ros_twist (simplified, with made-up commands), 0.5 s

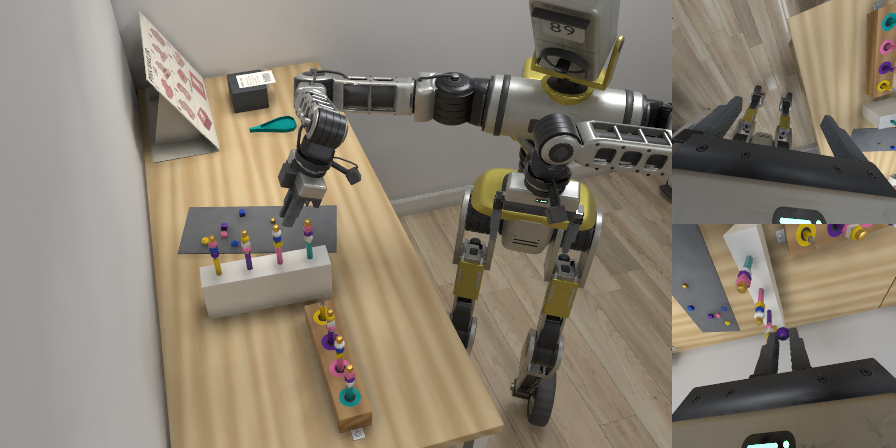R 401 -479 283, 20 -35 -91, 86 51 -1, 16. L 402 -33 340, 0 0 -100, 0 -100 0, 110. Base. Camera 1224 -125 1113, -69 -21 -69, -28 96 -2

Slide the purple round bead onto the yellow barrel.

right_twist: {linear: {x: 0.081, y: 0.136, z: -0.150}, angular: {x: -0.01, y: 0.00, z: 0.01}}
right_gripper: {position: 0.012}
left_twist: {linear: {x: 0.000, y: 0.000, z: 0.000}, angular: {x: 0.00, y: 0.00, z: 0.00}}
left_gripper: {position: 0.110}
cmd_vel: {linear: {x: 0.000, y: 0.000}, angular: {z: 0.000}}
